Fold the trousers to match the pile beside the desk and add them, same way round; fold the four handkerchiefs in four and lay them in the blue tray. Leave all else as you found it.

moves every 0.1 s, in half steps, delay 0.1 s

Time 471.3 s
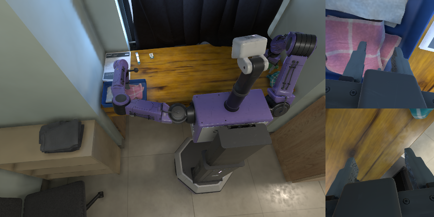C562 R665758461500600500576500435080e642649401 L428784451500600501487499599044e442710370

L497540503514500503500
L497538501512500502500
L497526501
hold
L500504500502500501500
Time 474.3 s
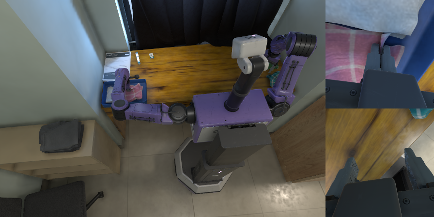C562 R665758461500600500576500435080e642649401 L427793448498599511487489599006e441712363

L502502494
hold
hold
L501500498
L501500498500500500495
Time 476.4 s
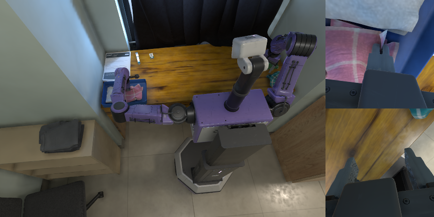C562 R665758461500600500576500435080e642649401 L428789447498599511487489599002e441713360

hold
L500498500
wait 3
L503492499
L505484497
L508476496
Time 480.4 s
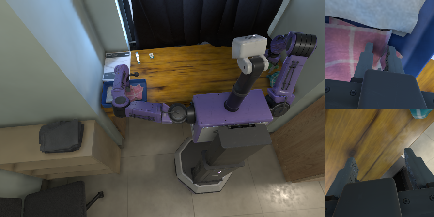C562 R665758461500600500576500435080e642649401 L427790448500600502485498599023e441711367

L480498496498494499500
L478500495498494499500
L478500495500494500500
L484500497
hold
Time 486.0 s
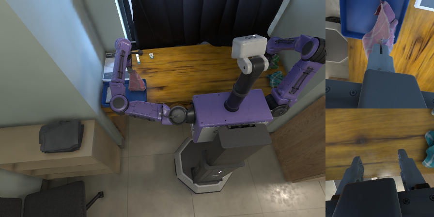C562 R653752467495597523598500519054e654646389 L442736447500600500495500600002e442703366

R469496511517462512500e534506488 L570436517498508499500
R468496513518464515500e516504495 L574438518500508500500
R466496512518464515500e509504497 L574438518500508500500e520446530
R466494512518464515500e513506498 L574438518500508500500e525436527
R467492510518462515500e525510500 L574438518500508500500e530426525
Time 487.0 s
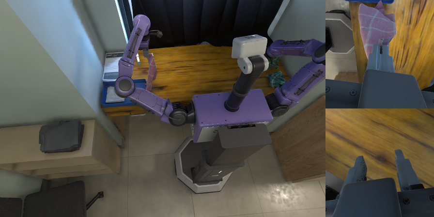C562 R638749471459583537570504571050e671652387 L474707455500600500508500600002e454677379

R466492508518464515500 L574438518500508500500
R468494508518464515490 L577440517500508500500e558440523
R465496510513464517500 L585454518500510500500e555448525
R463496509509466518500 L594468516500510500500e554458528
R461496510506468519500 L601480519501510498500e551470532
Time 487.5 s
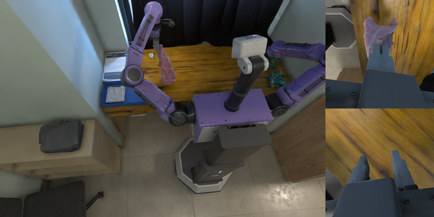C562 R632748473443575534551501586040e681660388 L488696458499600500513500599002e463667383

R460498512506470521500 L606484518501510498500e554474535
R460498512506470521500 L606486518501510498500e556476535
R461498510504470520500 L606484516500510500500e560476535
R461498508504470520500 L606486516500510500500e570470530
R461498508504470520500 L606484518500510500500e577470528
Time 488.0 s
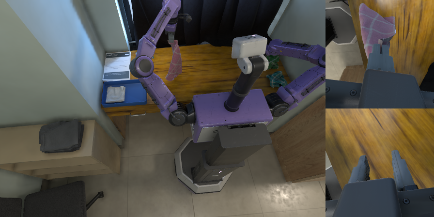C562 R623748475426564521529503596040e688671395 L511692463500600500520500598002e475661391

R463498509506470521500 L606486518501510498500e579476528
R463496509506470521500 L604484518501510498500e578486530
R463496509506470521500 L604486518501510498500e578492532
R463496509504470520500 L604484518500512500500e582498533
R463498509504470520500 L606484516500512500500e588500533
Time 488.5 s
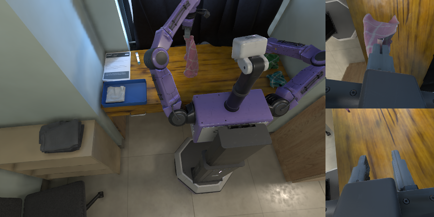C562 R615747477414552504507502600040e688681405 L533689467500600500528500596002e492656397

R466498508504472520500 L600486516500510500500e590502526
R475500504503480516500 L572490511e566502516
R487498502 Le534502505
hold
hold
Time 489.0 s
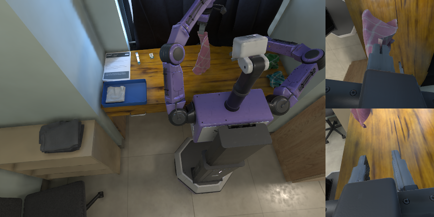C562 R609747479409541490489500599040e684687414 L551686470499600500533501594002e508657403

hold
hold
hold
hold
R502500501
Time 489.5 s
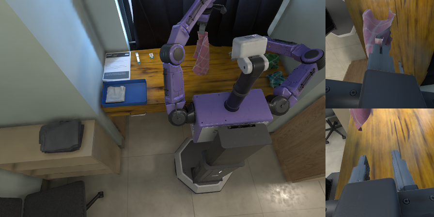C562 R609747479409540490488500599040e684687414 L551686470500600500533500594002e508657402

hold
hold
hold
hold
hold
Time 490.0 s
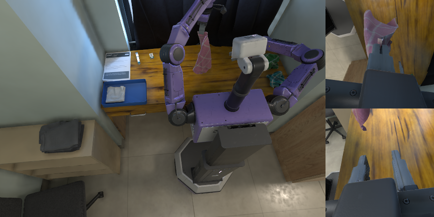C562 R609747479409540490488500599040e684687414 L551686470500600500533500594002e508657402

hold
hold
hold
hold
hold
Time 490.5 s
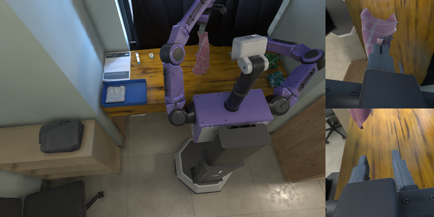C562 R609747479409540490489500599040e684687414 L551686470500600500533500594002e508657403

hold
hold
hold
hold
hold
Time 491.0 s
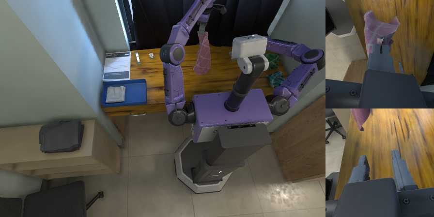C562 R609747479409540490488500599040e684687414 L551686470500600500533500594002e508657402

hold
hold
hold
hold
hold
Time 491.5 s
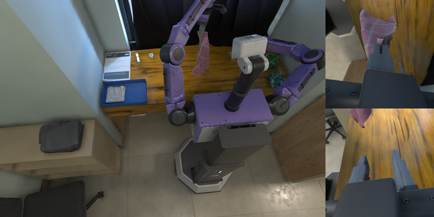C562 R609747479409540490488500599040e684687414 L551686470500600500533500594002e508657402

hold
hold
hold
hold
hold
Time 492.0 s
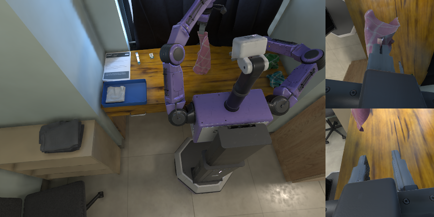C562 R609747479409540490488500599040e684687414 L551686470500600500533500594002e508657402

hold
hold
hold
hold
hold
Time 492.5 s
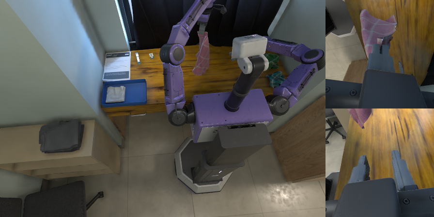C562 R609747479409540490488500599040e684687414 L551686470500600500533500594002e508657402

hold
hold
hold
hold
hold
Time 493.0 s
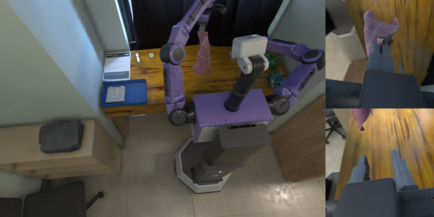C562 R609747479409540490488500599040e684687414 L551686470500600500533500594002e508657402

hold
hold
hold
hold
hold
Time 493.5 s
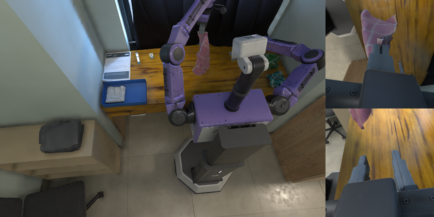C562 R609747479409540490488500599040e684687414 L551686470500600500533500594002e508657402

hold
hold
hold
hold
hold
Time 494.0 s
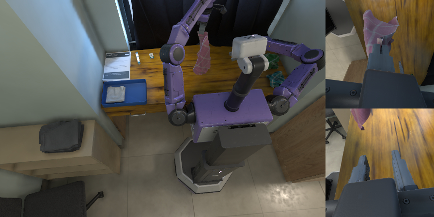C562 R609747479409540490488500599040e684687414 L551686470500600500533500594002e508657402

hold
hold
hold
hold
hold
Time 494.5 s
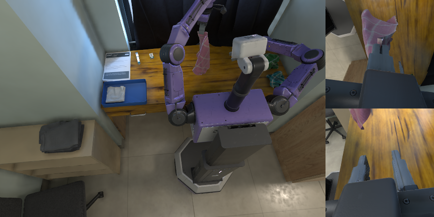C562 R609747479409540490488500599040e684687414 L551686470500600500533500594002e508657402

hold
hold
hold
hold
hold
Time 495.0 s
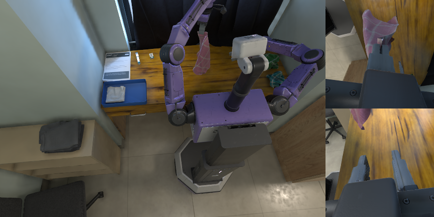C562 R609747479409540490488500599040e684687414 L551686470500600500533500594002e508657402

hold
hold
hold
hold
hold
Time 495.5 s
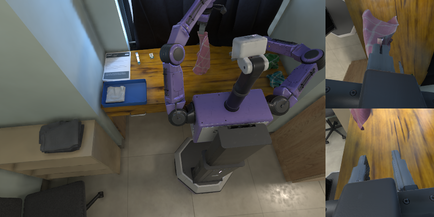C562 R609747479409540490488500599040e684687414 L551686470500600500533500594002e508657402

hold
hold
hold
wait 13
R497500497500500500496 L500500500500516500500
R493500496499500502500 L500500500500530500500
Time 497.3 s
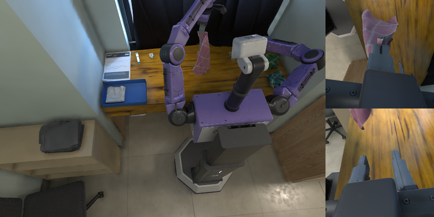C562 R609747479409540490489500599040e684687414 L551686470500600500533500594002e508657402

R490500492 L499502502500542500500
R490500492499500504500 L499502502500544500500
R490500492 L499502502500544500500
R490500492499500504500 L499502502500544500500
R490500492 L499502502500544500500e489514513
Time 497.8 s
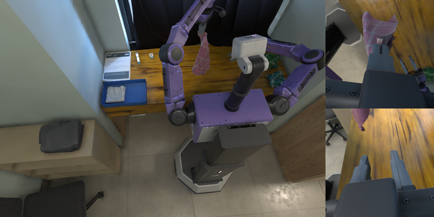C562 R607747477408539489488500599036e685688413 L551687470499600500560500580002e507658404

R490500492501500504500 L499502502500544500500
R490500492 L499502502500544500500
R490502492 L499502502500544500500
R490500492499500504500 L499500502500544500500
R490500492 L499502502500544500500
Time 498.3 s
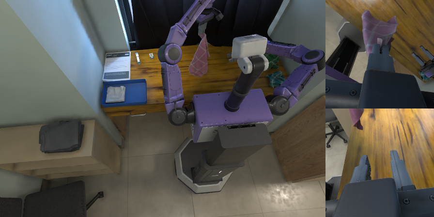C562 R605747476408537489489500599036e685688413 L551687471499600500582500557002e505660406

R490500492499500504500 L499502502500544500500
R490502492 L499502502500544500500e492516512
R490502491501500504500 L499502502500544500500
R490500491 L500502500500544500500
R490500492499500504500 L499502502500544500500
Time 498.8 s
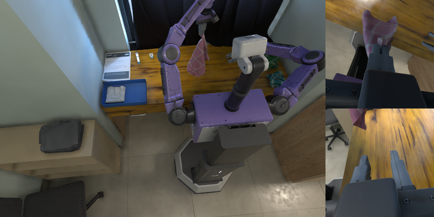C562 R603747474406534489489500599036e686689413 L551688471500600500597500524002e504663409

R490500492499500504500 L500502500500544500500
R490502492 L499502502500544500500
R490502492 L499500502500544500500e496516513
R490500492501500504500 L499502502500544500500
R490500492 L499502502500544500500
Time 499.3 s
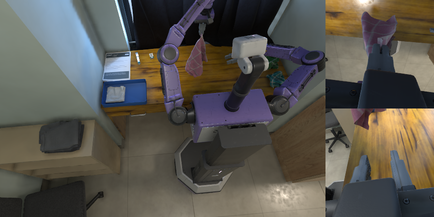C562 R601748472406532489489500599036e686689413 L551688471500600500600500495002e503665410

R490500492499500504500 L499502502500544500500e499504502
R490500492499500504500 L499502502500544500500
R490500491 L499502502500544500500
R490500491 L499502502500544500500e502500501
R490500492501500504500 L499502502500544500500
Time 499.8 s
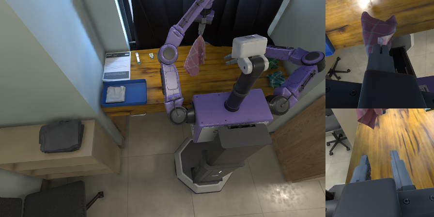C562 R599748471405529489489500599036e686690413 L551688472500600501593500463002e502667412

R490500492 L499502502500544500500
R490502492499500504500 L500500500500544500500e500500500
R490502492499500504500 L499502502500544500500
R490502492 L499502502500544500500
R490500491 L499502502500544500500e502500501
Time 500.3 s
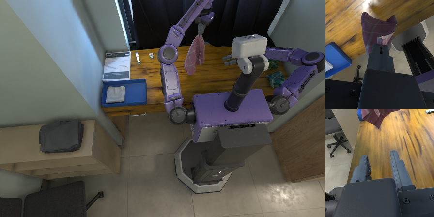C562 R596748469404526489489500599036e687691413 L551689472500600500573500432002e502668412

R490500491501500503500 L499502502500544500500
R490500492501500504500 L500500500500542500500
R494500494 L500500500500530500500
hold
hold
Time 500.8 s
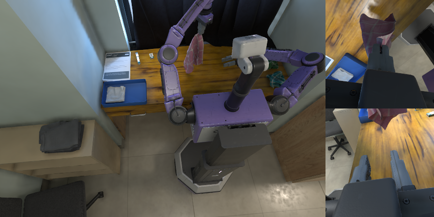C562 R595748467404524489489500599036e687692413 L550689473500600500554500416002e502668413

hold
hold
hold
hold
R498500499
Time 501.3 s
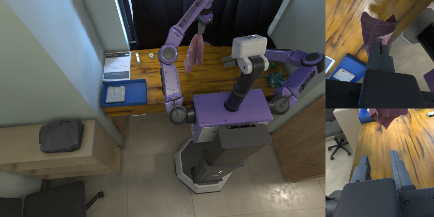C562 R595748467404524489489500599036e687692413 L550689473500600500553500415002e502668413

hold
R498498499
hold
hold
hold
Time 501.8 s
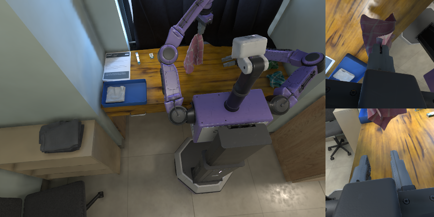C562 R595748467404524489489500599036e687692413 L550689473500600500553500416002e502668413

hold
hold
hold
hold
hold
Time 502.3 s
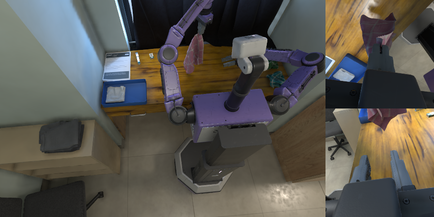C562 R595748467404524489489500599036e687692413 L550689473500600500553500416002e502668413

hold
hold
hold
hold
hold
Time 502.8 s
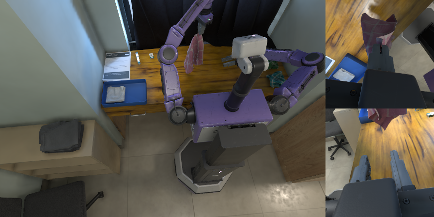C562 R595748467404524489489500599036e687692413 L550689473500600500553500416002e502668413

hold
hold
hold
hold
hold
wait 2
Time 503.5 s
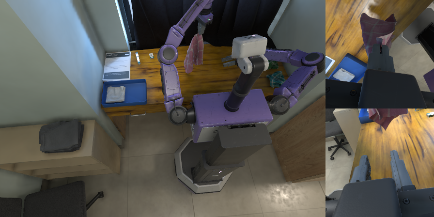C562 R595748467404524489489500599036e687692413 L550689473500600500553500416002e502668413

hold
hold
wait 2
R465498499499502504494
R431494498499502510500
R404492498497504514500
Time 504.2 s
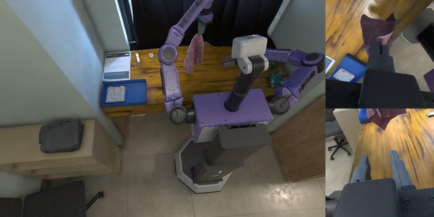C562 R592748467403523489489500599030e686693415 L551689473500600500553500416002e502668413

R397490500499504516500
R398490498499504516500
R402490497499504515500
R417492498499504510500
R434494497e466508527
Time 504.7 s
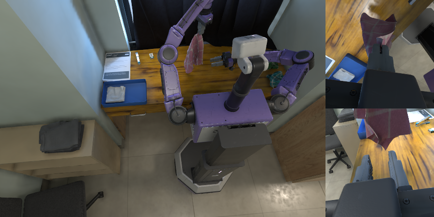C562 R573746467401513491491500600030e679697421 L550689473500600500553500416002e502668413

R446496497e470502522
R453498495e473502518
R455498496e473506518
R457498496e473504516
R469498498
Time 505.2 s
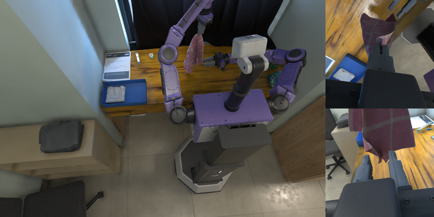C562 R560745466401511492492501600030e673698426 L550689473500600500553500416002e502668413

hold
hold
hold
R498498499502500501470
hold
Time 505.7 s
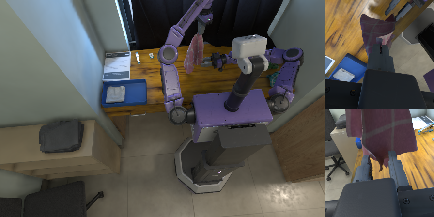C562 R556745466401511492492501600030e671698428 L551689473500600500553500416002e503668413

hold
R499500497
R499500497499500502500
hold
hold
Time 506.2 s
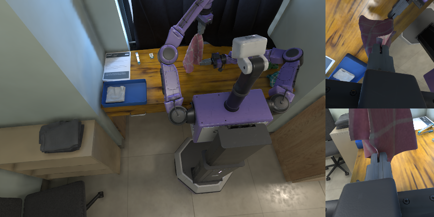C562 R556745466401510492492500600002e671699428 L550689473500600500553500416002e503668413

hold
hold
hold
hold
hold
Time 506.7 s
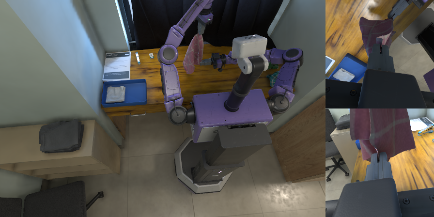C562 R556745466401510492492500600002e671699428 L550689473500600500553500416002e503668413

hold
hold
hold
hold
hold
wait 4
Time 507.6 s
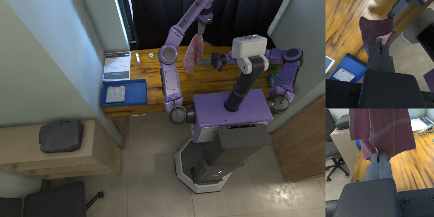C562 R556745466401510492492500600002e671699428 L550689473500600500553500416002e503668413

hold
hold
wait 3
R508496503503498486500 L489506501502504494500
R517494506503498472500 L476512503504508489500
R522492509504500461500 L467516504505512485500
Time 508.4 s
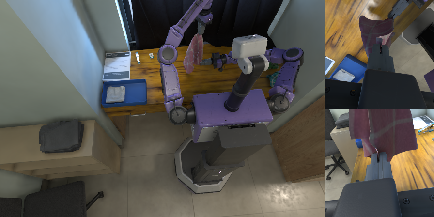C562 R557745466401513492492500600002e670698428 L550690473501600501552500415002e502669413

R524494510504500457500 L463516504506514483500
R526494511504500457500 L463518504506514483500
R532492513504500457500 L463520504506514483500
R534490513504500457500 L461522504505514485500
R535490514504500457500 L460522501505512485500
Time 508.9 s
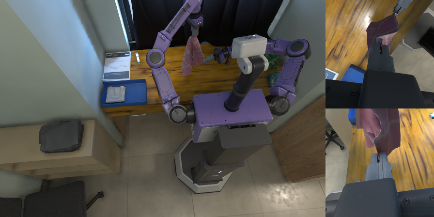C562 R562743468410543493492500600002e666680423 L542694474514599504544498410002e488675413

R535486514504500457500 L460526501504512482500
R535482516504500457500 L460530501504512482500
R535480516504500457500e432430463 L460534501506514483500
R535478516503500459500e430438464 L461536502506514483500
R532474513503500459500 L464538501506514483500
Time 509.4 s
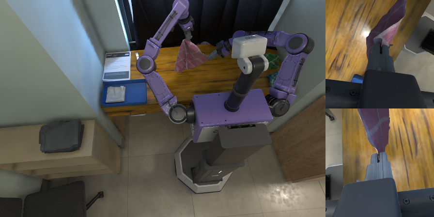C562 R571740472430571495492499600002e651661414 L533701474528596506534496406002e473686410

R529470514504500457500 L466540501505514485500
R529470514504500457500 L468542500505514485500
R527468515504500457500 L470544501505512485500
R525468515504502457500 L475544500506512483500
R520468515504500457500 L478542501506514483500
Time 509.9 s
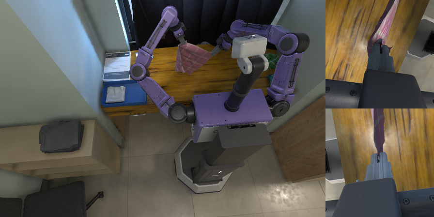C562 R576734475452588497492499600002e640654409 L527709474539592507525497403002e466694407

R518470515502500456500 L480542502506514483500e475550487
R518470515504500457500 L480542502505514485500
R516472514504500457500 L482542503505512485500
R516472514504500457500 L484538503505512485500
R517472512502500456500 L484536503505512485500
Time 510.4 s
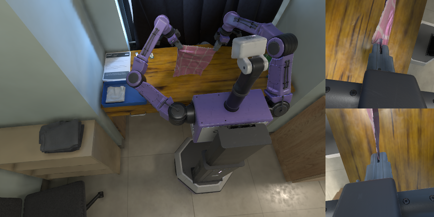C562 R580727478484599499492499600002e623652404 L523719475552585506514498401002e459706403

R517474512503500459500 L484532503505512485500
R514484509502500469500 L487524502503510491500
R511492506
hold
hold
